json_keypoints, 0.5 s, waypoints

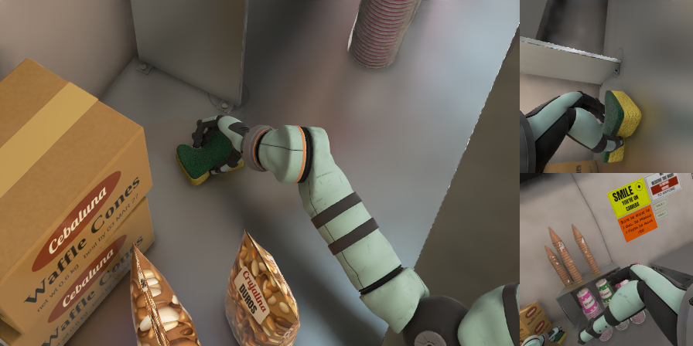R 469 -78 404, -3 96 -28, 99 5 9, 81, tips 13 -10 103, 18 89 104, 3 90 105. L 532 588 22, 15 52 -84, -98 0 -18, 35, tips 12 -16 105, 18 -63 105, 3 -63 105. Camera 53 791 879, 42 -27 -87, -42 -90 7
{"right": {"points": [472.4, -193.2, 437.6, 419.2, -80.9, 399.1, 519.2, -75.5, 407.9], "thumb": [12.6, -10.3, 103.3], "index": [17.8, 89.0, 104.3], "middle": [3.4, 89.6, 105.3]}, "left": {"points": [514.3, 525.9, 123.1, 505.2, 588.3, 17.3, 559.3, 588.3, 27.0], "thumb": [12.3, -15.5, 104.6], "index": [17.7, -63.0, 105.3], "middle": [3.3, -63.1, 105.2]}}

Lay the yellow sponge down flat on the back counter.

{"right": {"points": [471.7, -192.3, 437.6, 418.9, -79.9, 398.9, 519.0, -74.7, 408.0]}, "left": {"points": [478.5, 501.9, 141.9, 474.3, 564.2, 37.1, 517.7, 564.3, 44.6], "thumb": [12.4, -18.9, 104.0], "index": [17.7, -59.0, 105.3], "middle": [3.3, -60.7, 105.2]}}
